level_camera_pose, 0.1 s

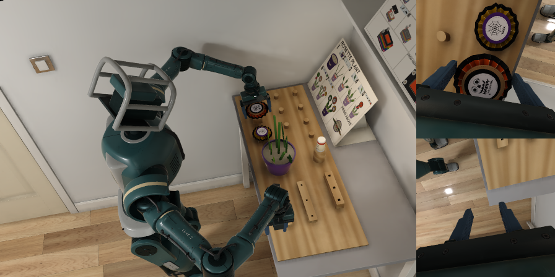R 87 1388 743, 0 100 0, 99 0 14, 50. L 71 1508 1408, 14 98 -15, -98 12 -16, 104. Base. Camera 1609, -8 76 64, 99 10 0
R522847436500600500599500514050 L518877602514598485402512484104 B500500500

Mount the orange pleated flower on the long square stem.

L518867595530595487405528486100
